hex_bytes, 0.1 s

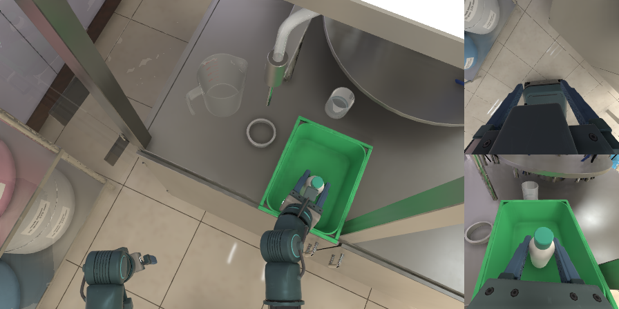R 202 916 194, 44 60 67, 83 1 -56, 44. L -238 1011 -4, 0 100 0, 94 0 35, 80. Camera 1791, 0 96 27, 100 0 0

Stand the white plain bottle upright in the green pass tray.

7FE7FE80780080080038D804803804800800800000
